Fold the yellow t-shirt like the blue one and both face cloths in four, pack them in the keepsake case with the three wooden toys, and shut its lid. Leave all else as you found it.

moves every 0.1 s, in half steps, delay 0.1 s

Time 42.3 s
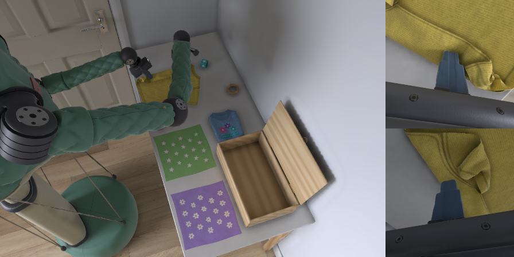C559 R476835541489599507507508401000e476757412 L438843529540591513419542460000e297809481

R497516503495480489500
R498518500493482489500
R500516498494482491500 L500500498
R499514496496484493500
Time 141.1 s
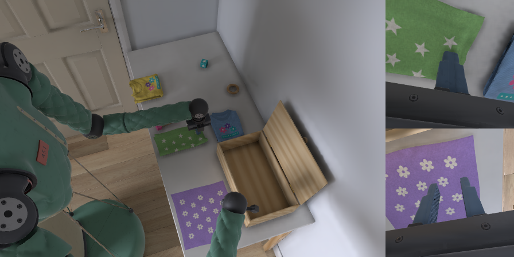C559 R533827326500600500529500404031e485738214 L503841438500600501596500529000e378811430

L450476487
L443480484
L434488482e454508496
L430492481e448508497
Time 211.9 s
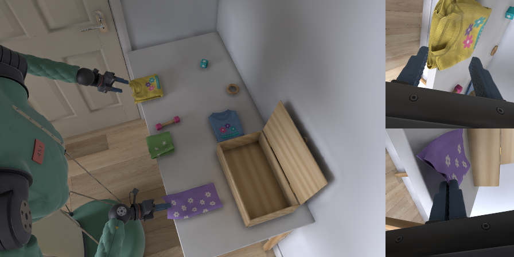C559 R472836344589537527536407511002e404789208 L406830502573564522561423519060e254738480

R517470502490500531500e543496509
R519470502490500531500e546496512
R522470505490500531500
R524472507491500533500
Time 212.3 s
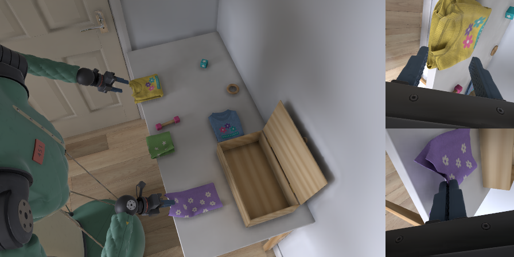C559 R476829345576560524557420518002e413788209 L406830502573564522561423519060e254738480

R526472506489502535500
R528476506489500535500
R530478508489500533500
R532478507489500535500
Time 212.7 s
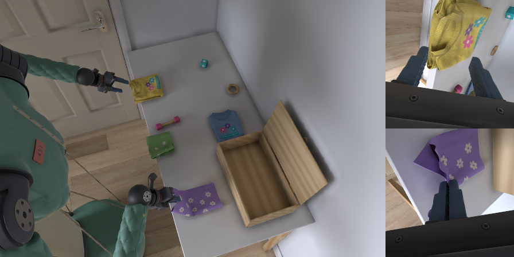C559 R482824347559579518575438523002e425789214 L406830502573564522561423519060e254738480

R534482507489500535500
R536486506489500535500
R537488508489500535500
R537490508489500535500
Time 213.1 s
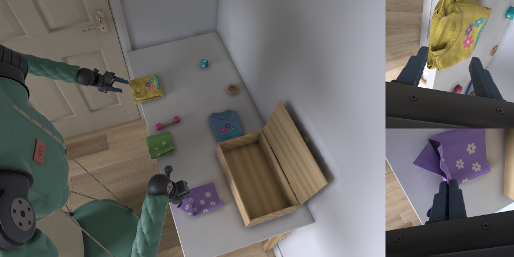C559 R489820349540591512587459527002e437789223 L406830502573564522561423519060e254738479

R537494508489500535500
R537496510489502533500
R537500508490500531500
R535502509492500528500e554484541
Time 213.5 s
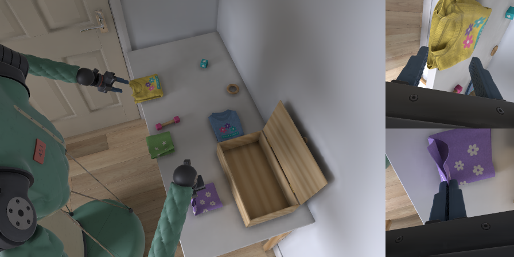C559 R498819352511599503595489529002e448789235 L406830502573564522561423519060e254738479

R532506507496500517500e558472522
R534508505e540480514
R532512505e522494516
R528514508500500500500
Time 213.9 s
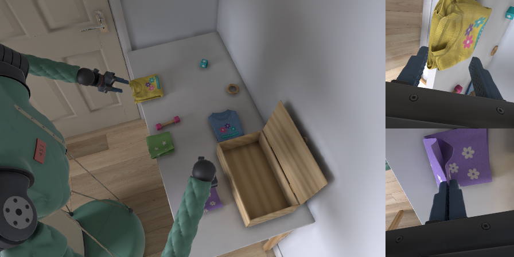C559 R506821354497600499595503530002e458785240 L407830502573564522561423519060e254738479

R526518506
R528518504
R526520505
R521522503
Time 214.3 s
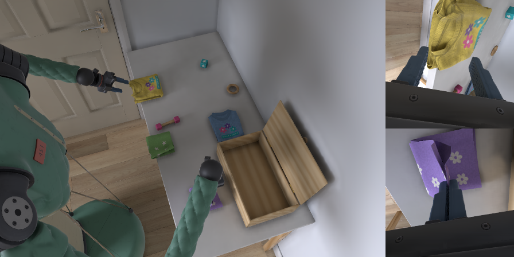C559 R512825356497600499595504530002e461785243 L406830502573564522561423519060e254738479

R517524502
R513522503
R511524502
R511524502
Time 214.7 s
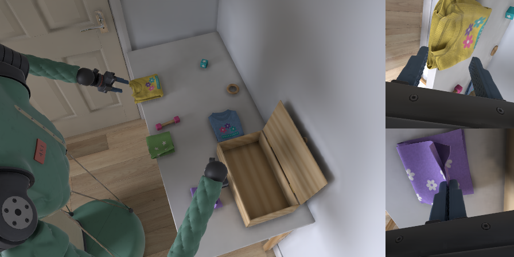C559 R517831357497600499595503530002e462785245 L406830502573564522561423519060e254738479

R508524500
R506522499
R504522499
R504522499
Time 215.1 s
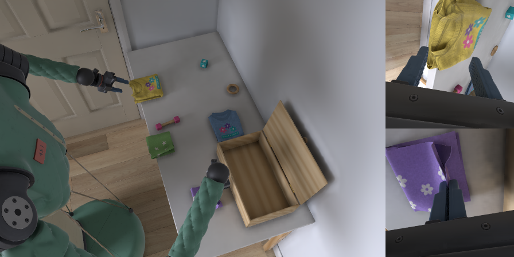C559 R519836357497600499595503530002e461786247 L406830502573564522561423519060e254738479

R502520498
R500516498
R500510498
hold
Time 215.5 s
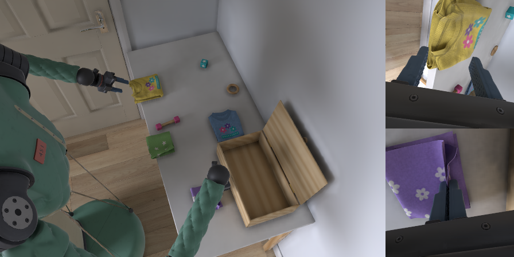C559 R520841358497600499595503530002e461787248 L406830502573564522561423519060e254738479

hold
hold
hold
hold
R506492501504500489518
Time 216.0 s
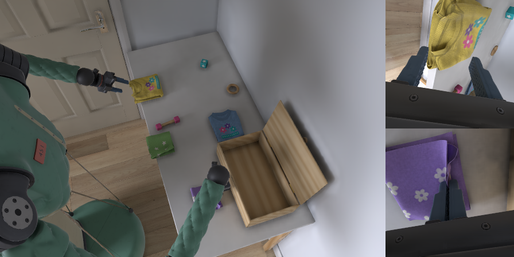C559 R520842358497600499595503530002e460787248 L406830502573564522561423519060e254738479

R515486503507500476527
R513486501509500475500
R508490500507500478514
R504494501508500480500
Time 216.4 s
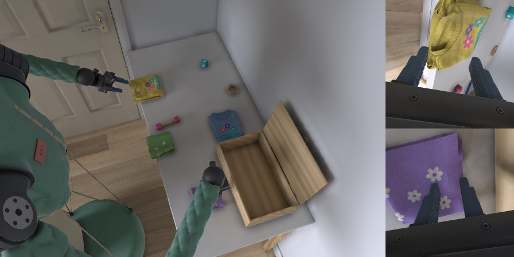C559 R522840358512599503595488529037e459787244 L406830502573564522561423519060e254738479

R504496501508500480509
R504498499506500480500
R504496499506500480500
hold
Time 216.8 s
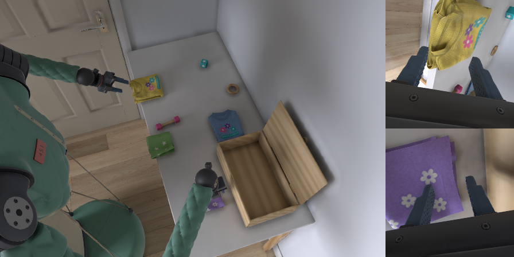C559 R523839359526596508592472529046e456787240 L406830502573564522561423519060e254738479

R500498498501500496500
hold
hold
R496492499
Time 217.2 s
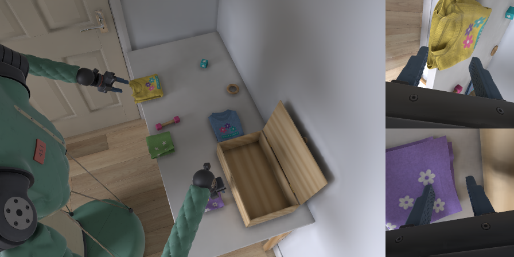C559 R524839359530595509591469528046e455787239 L406830502573564522561423519060e254738479

R493486497500500500490
R488484494
R484484493500500500477
R478486493500500502500
